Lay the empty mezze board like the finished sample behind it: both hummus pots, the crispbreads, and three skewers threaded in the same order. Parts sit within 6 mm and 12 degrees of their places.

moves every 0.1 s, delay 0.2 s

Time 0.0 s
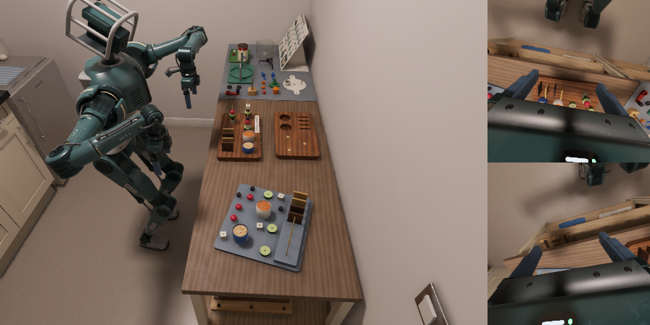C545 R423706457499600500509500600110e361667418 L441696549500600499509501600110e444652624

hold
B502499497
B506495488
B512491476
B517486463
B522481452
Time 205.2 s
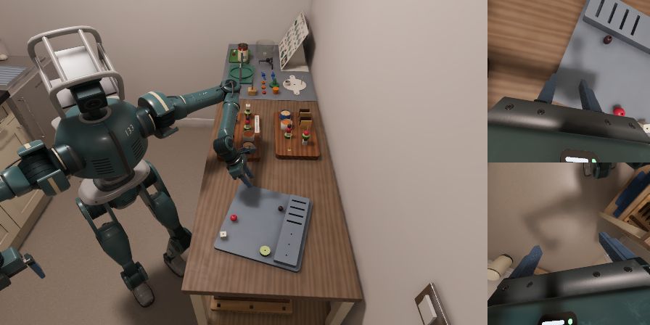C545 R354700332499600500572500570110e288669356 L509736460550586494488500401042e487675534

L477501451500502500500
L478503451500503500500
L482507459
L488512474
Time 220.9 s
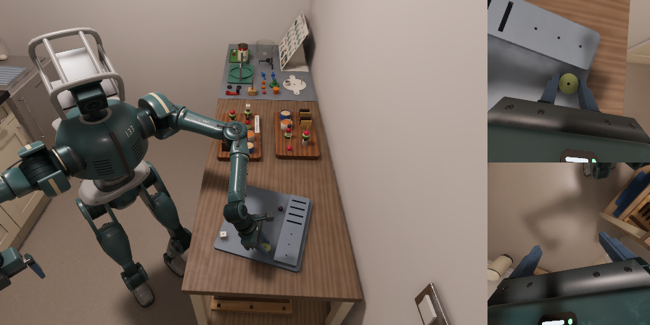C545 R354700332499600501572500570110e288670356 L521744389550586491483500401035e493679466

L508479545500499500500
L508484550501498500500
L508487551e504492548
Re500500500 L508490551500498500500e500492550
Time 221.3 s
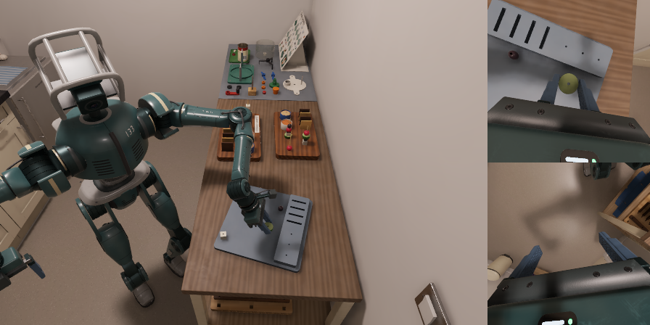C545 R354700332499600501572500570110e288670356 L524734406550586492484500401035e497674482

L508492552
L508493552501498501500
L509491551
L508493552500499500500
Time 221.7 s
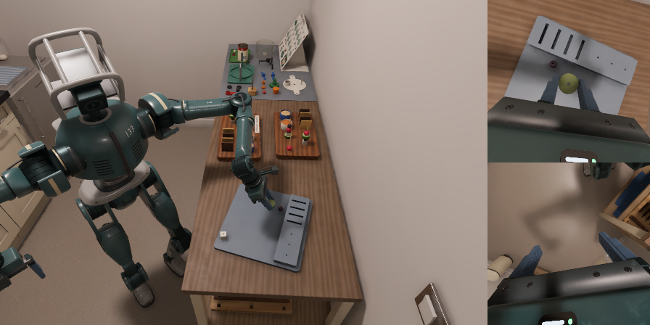C545 R354700332499600501572500570110e288670356 L527730426550586493486500401035e498671504

L508493551500498500500
L509492551
L509492551501498500500
L508492552
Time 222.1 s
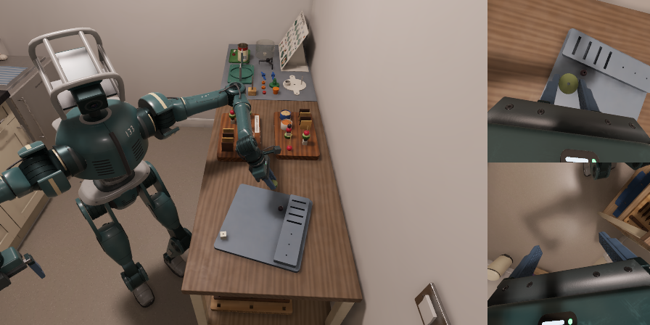C545 R354700332499600500572500570110e288670356 L531727448550586494489500401035e492673525

L508492552500499500500
L508492551500498500500
L509492551
L509492551e469511527
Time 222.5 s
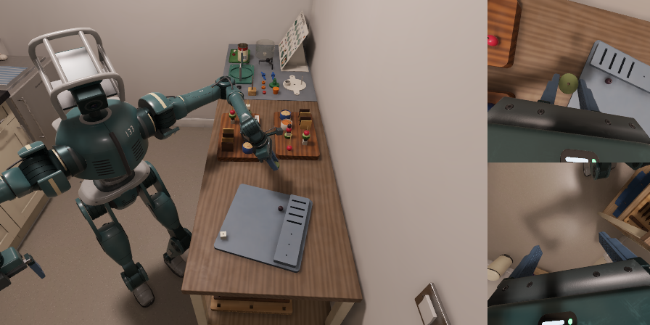C545 R354700332499600501572500570110e288670356 L535723471550586496491500400035e481675544

L509492552500498500500
L508493552
L508493552501498500500
L509492551
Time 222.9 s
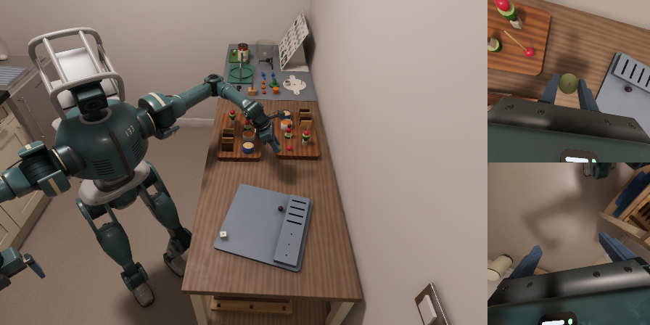C545 R354700332499600500572500570110e288670356 L539719497550586497494500400035e467680556

L510493548500498500500e481507510
L512496538e489507505
L515497527
L514499514
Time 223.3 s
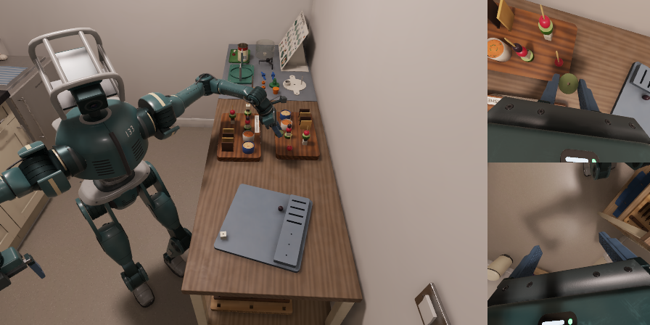C545 R354700332499600501572500570110e288670356 L542716516550587498496500400035e457683563

L510501504
L505501500
hold
hold
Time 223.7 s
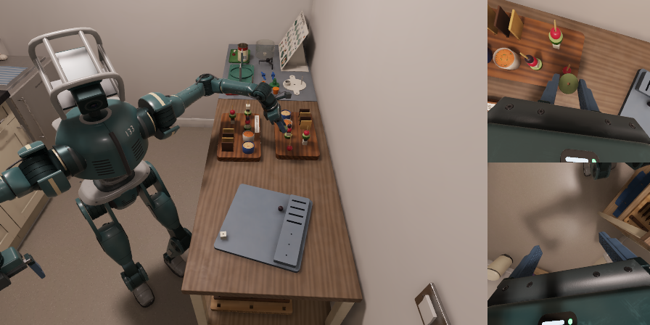C545 R354700332499600500572500570110e288670356 L548716523550587498496500400035e457683563

L500500500
L502500500
L507500500
L514501500
L518501501
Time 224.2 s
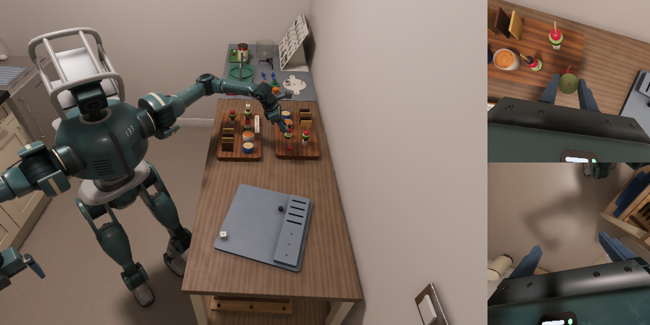C545 R354700332499600500572500570110e288670356 L549716524550586498496500400035e457683562

L518501501
L513502500
L507504500
L503505501
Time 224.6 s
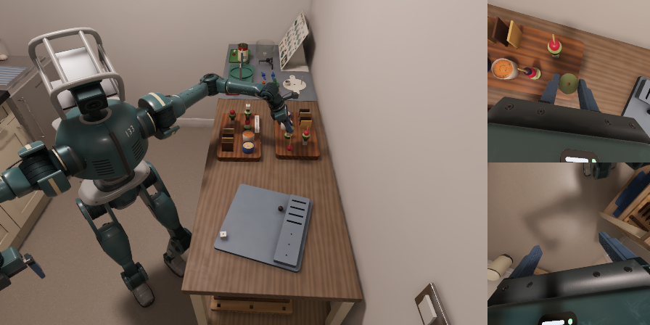C545 R354700332499600500572500570110e288670356 L556716524550587498496500400035e462681560

L501505500
hold
L500501500
hold
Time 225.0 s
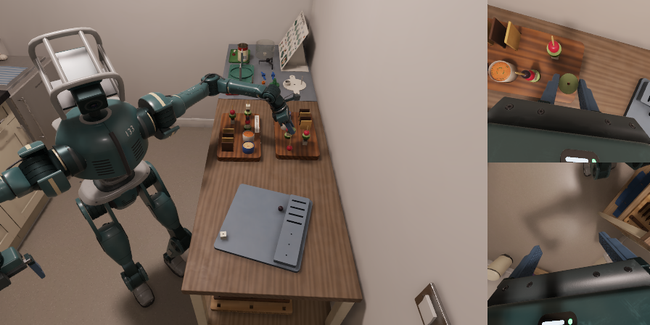C545 R354700332499600500572500570110e288670356 L557719524550586498496500400035e463681559

hold
L500510500
L500520499
L500528499e498503501
L500532498e500502500
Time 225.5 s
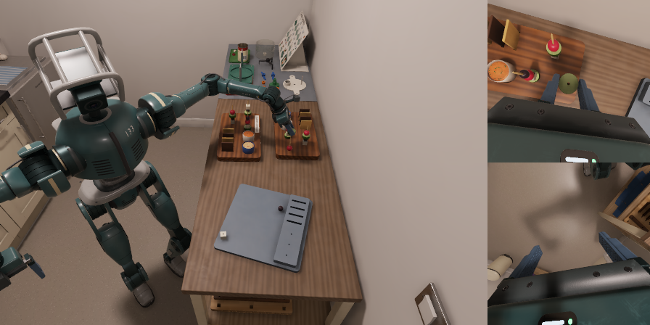C545 R354700332499600500572500570110e288670356 L557722524550586499496501400035e463681559

L501533499e503501498
L501530499
L500521499
L500513500
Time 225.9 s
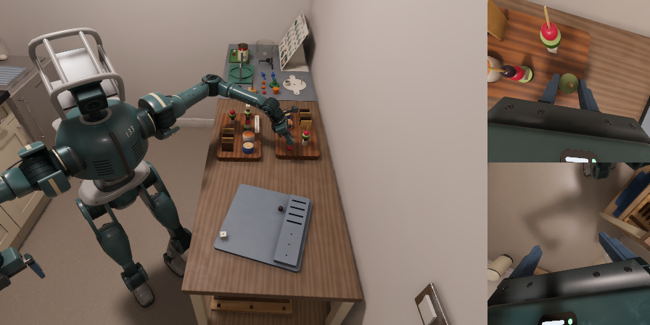C545 R354700332499600500572500570110e288670356 L558735523550587499496501400035e464681559

L500505500
hold
hold
hold
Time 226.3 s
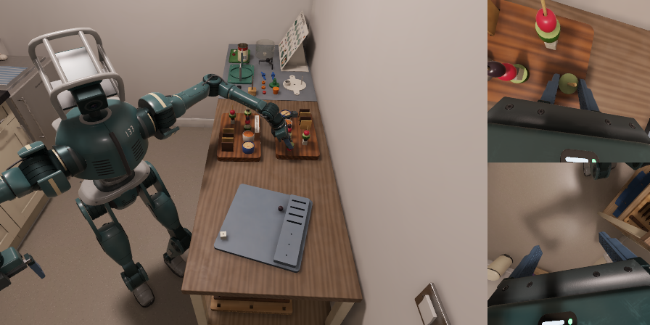C545 R354700332499600500572500570110e288670356 L558740523551586498496501400035e464681558

L500501500500500500513
hold
hold
hold
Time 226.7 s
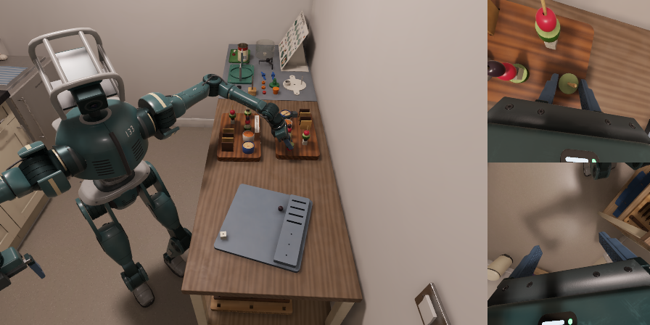C545 R354700332499600500572500570110e288670356 L558740523551586498496501400044e464681558

L496496500
L489490500
L483485499
L480483496
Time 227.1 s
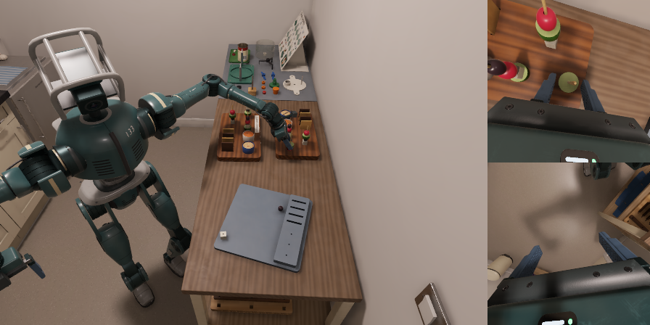C545 R354700332499600500572500570110e288670356 L556739523550586499496501400048e464681559

L479485486
L479489472500501501500e498502501
L479492461500502501486e505503497
L480493455500502500500
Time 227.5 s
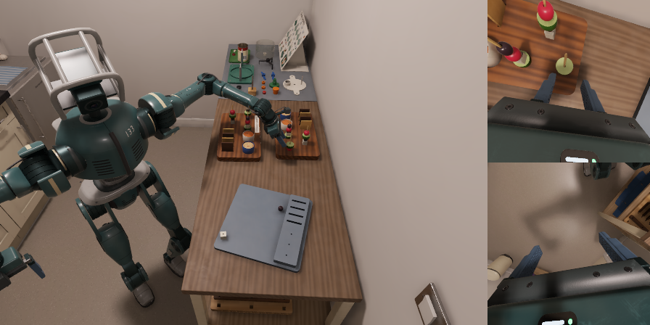C545 R354700332499600500572500570110e288670356 L547732519551586498496500400048e458681562

L481495453500502500500
L485497451500502500500
L489500450500502500500
L493502449500503500500
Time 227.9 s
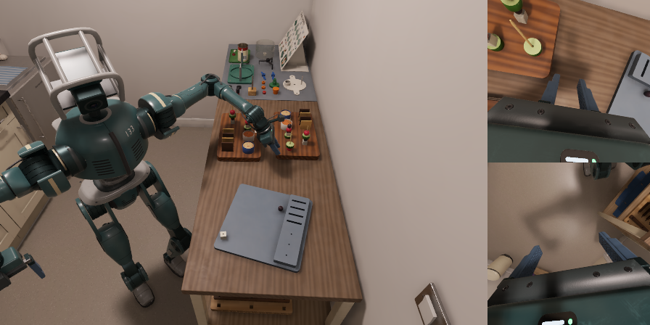C545 R354700332499600500572500570110e288670356 L540730502550586497493500400034e462681560

L497504449
L501506449500502501500
L503506449500502501500
L504507449500503500500
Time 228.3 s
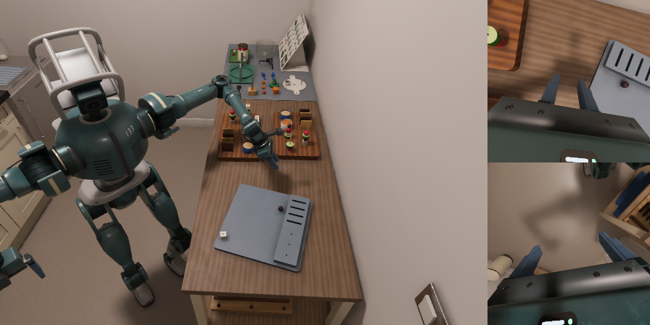C545 R354700332499600500572500570110e288670356 L537731477550586496490501401034e476677549

L504507449
L504507449499502500500e523493456
L504508450499503500500e519493457
L504510452e516497457
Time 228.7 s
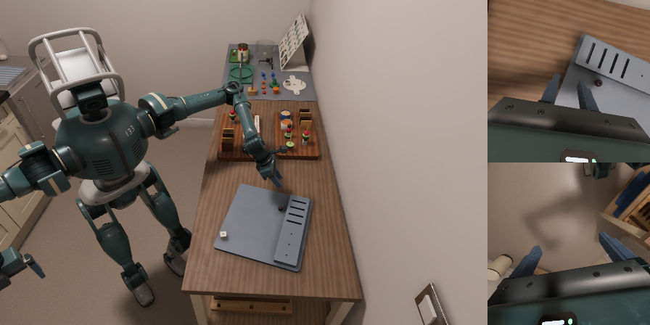C545 R354700332499600500572500570110e288670356 L538734454550587494487501401034e489674531

L502513462500502500500e511500464
L501515476
L501512490
L501506497
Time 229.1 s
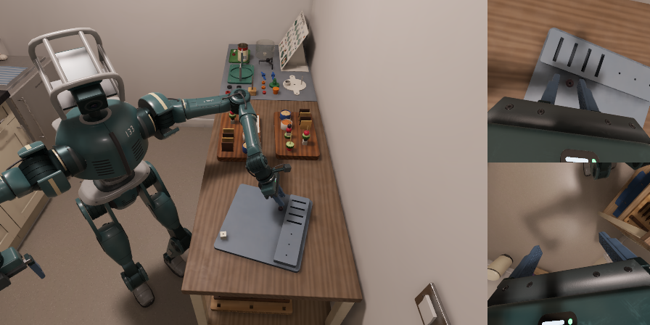C545 R354700332499600500572500570110e288670356 L540739436549587492483501401034e496673512

hold
hold
L499505502
L499511503500500500497
L500514503
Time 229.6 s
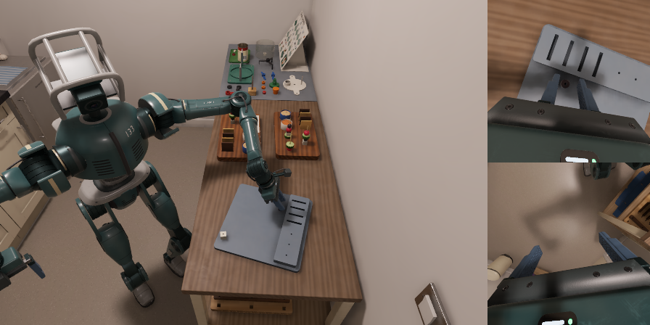C545 R354700332499600500572500570110e288670356 L540741434549587492483500401034e497673509

L500514502500500500497
L500513500
L500512500
L500507500
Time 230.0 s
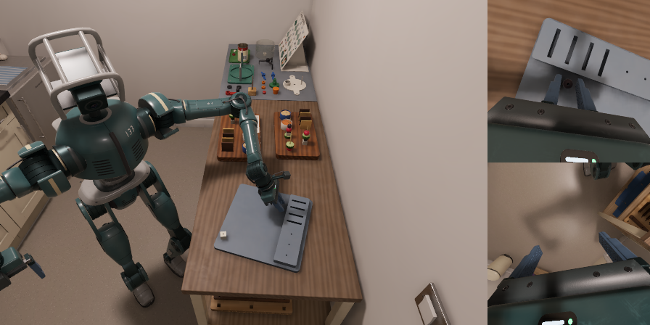C545 R354700332499600500572500570110e288670356 L540746435549587492483501401028e497675509

hold
hold
L499500500500500500497
hold
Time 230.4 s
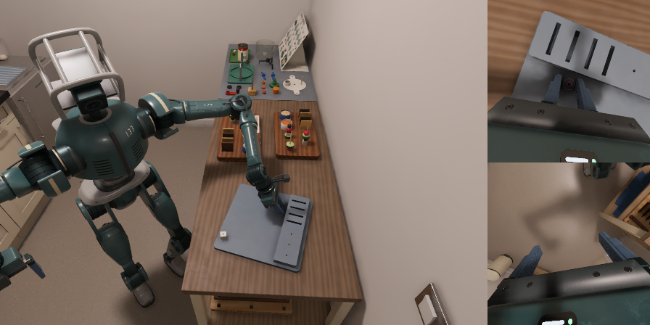C545 R354700332499600500572500570110e288670356 L540750435549587492483500401028e497677508

L500500500500500500497
hold
L500500500500500500497
hold
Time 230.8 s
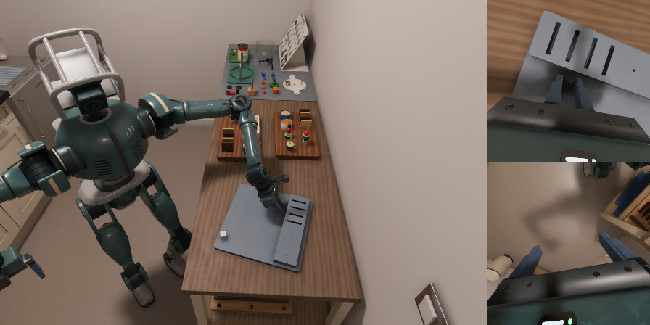C545 R354700332499600500572500570110e288670356 L540750435550586492483500401023e497677509

L500500500500500500497
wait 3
L500490500
L500479502
L501472511
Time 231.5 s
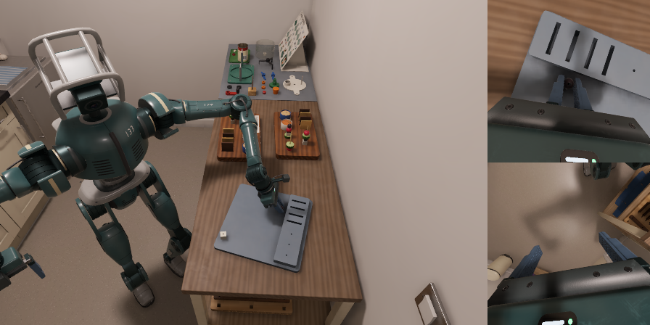C545 R354700332499600500572500570110e288670356 L540750435550587492483500401019e497677509

L502471521500499500500
L503472533
L503476543500498500500
L503481549500497500500
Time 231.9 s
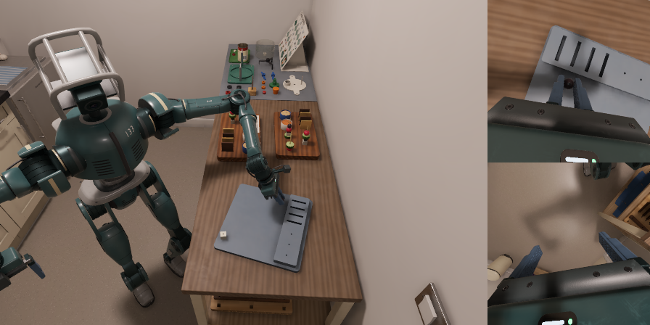C545 R354700332499600501572500570110e288670356 L540741438550586492483500401019e496674515

L503484550
L504487550500498500500
L504488551500497500500
L504489551
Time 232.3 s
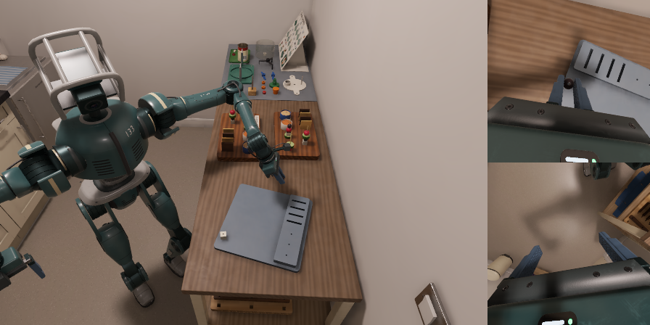C545 R354700332499600501572500570110e288670356 L541731457550586493486500401019e488674534

L504489551501498500500
L504488551501497500500
L503488552500497500500e470513525
L503488552500498500500
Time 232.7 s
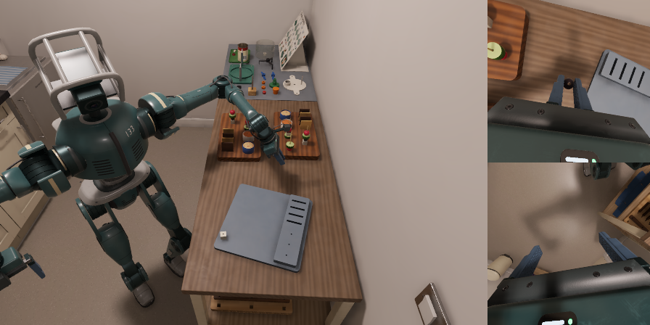C545 R354700332499600501572500570110e288670356 L543725482550586495490500401019e476677549

L504489550500498500500
L504489550501497500500
L505489548501497500500
L509492540e488507506
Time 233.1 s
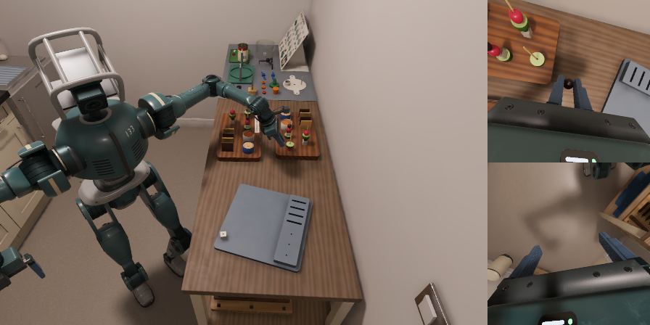C545 R354700332499600500572500570110e288670356 L544720502550586496493500400019e463682559

L512496528500499500500
L513499514
L510501504
L506500500
